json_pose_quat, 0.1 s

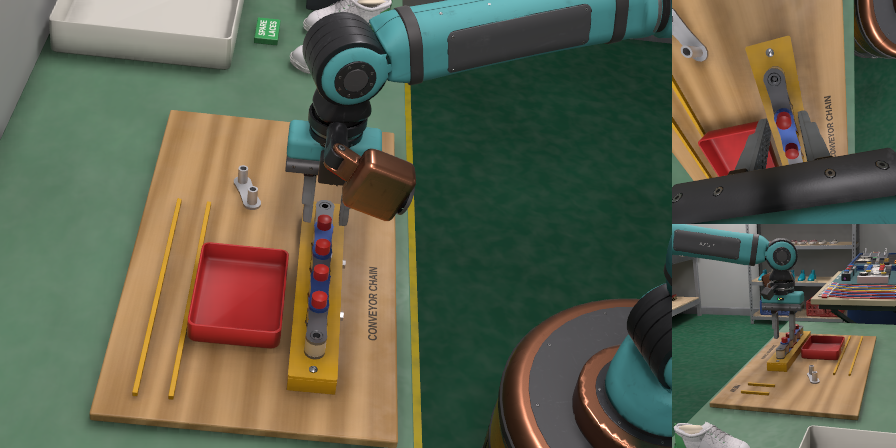R 672 -66 94, 0 0 -100, -92 39 0, 34. Camera 1132 929 972, -33 -70 -63, -93 35 10
{"arm": {"position": [0.672, -0.066, 0.094], "rotation": [0.000, 0.554, -0.832, 0.001], "gripper": 0.034}}

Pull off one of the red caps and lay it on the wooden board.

{"arm": {"position": [0.672, -0.066, 0.086], "rotation": [0.000, 0.554, -0.832, 0.002]}}
